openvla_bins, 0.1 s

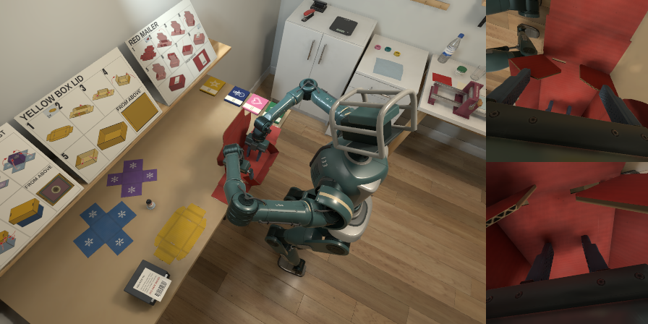R 52 -28 1390, -18 71 68, 88 42 -21, 45. L -14 48 1251, 14 43 89, -89 -34 30, 110. Base. Camera 1957, 6 -55 -83

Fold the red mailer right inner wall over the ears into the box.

128 128 128 128 128 128 104 127 128 129 128 128 128 254 128 128 128
